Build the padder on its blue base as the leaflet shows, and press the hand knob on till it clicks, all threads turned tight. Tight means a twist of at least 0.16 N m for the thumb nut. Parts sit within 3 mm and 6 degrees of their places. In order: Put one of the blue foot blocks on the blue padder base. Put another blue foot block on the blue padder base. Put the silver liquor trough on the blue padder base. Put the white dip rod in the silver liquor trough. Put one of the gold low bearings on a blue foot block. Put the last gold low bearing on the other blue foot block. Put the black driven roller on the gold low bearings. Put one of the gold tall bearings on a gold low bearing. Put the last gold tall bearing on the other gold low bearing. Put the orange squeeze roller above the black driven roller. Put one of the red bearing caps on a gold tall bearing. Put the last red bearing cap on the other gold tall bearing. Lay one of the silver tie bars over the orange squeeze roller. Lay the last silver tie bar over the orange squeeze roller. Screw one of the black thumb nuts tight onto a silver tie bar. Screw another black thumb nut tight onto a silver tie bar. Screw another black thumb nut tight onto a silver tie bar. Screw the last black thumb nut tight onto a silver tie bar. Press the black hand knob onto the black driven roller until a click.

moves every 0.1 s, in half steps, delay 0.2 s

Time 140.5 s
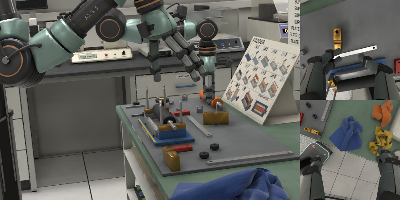C514 R514550520532595503558483420126t500425646i512574647m488574647e433539520 L547600671501600500489501401040t500529646i512472647m488472647e470534676

hold
hold
hold
hold
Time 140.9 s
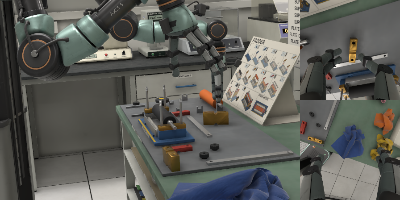C514 R523550531531595502559483421126t500425646i512574647m488574647e437539524 L554602681500600499490499401040t500529646i512472647m488472647e473535681

hold
hold
hold
hold
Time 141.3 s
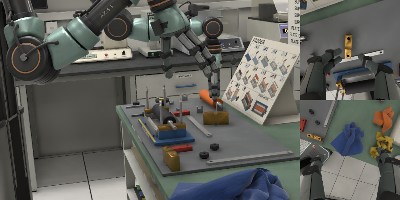C514 R520550527531595503558483421126t500425646i512574647m488574647e436539523 L552600677500600500490500401040t500529646i512472647m488472647e473534680

hold
hold
R497498498 L497516501
L501540507
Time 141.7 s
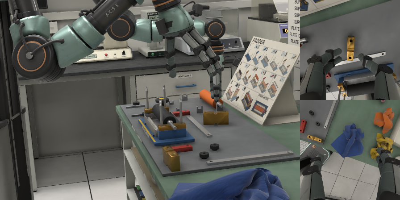C514 R521550528531595503558483421126t500425646i512574647m488574647e436539524 L552601679500600500490500401040t500529646i512472647m488472647e472535680

L501556507
L500556504
L497548501
L496530500
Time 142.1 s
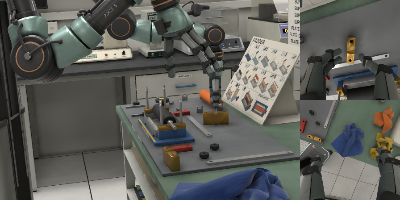C514 R521550528531595503558483421126t500425646i512574647m488574647e436539524 L552610679500600500490500401040t500529646i512472647m488472647e475533679

L497516498
L498508499
hold
hold
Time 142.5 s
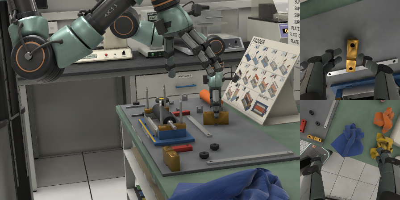C514 R521550528531595503558483421126t500425646i512574647m488574647e436539524 L552616679500600500490500401040t500529646i512472647m488472647e476533678

hold
hold
hold
hold
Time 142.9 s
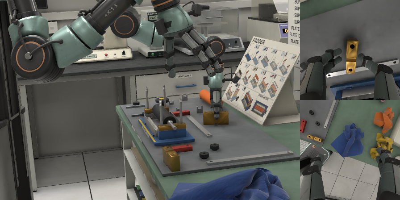C514 R521550528531595503558483421126t500425646i512574647m488574647e436539524 L552616679500600500490500401040t500529646i512472647m488472647e476532678

L496498503
hold
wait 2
L494498499t500495500i500505500m500506500
L493500496
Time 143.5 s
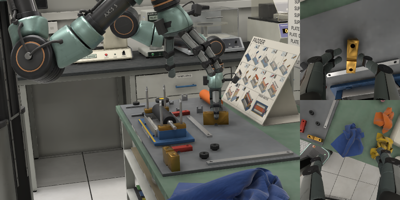C514 R521550528531595503558483421126t500425646i512574647m488574647e436539524 L552616679500600500490500401040t500529646i512472647m488472647e476533678

Lt500495500i500505500m500506500
Lt500495500i500505500m500506500
Lt500495500i500505500m500506500
Lt500495500i500505500m500506500
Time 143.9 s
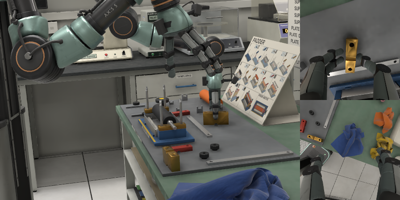C514 R521550528531595503558483421126t500425646i512574647m488574647e436539524 L552617679500600500490500401030t500524646i512477647m488478647e475533678

L497498501t500500499i500505500m500506500
Lt500501500i500505500m500506500
Li500505500m500501499
Li500506500
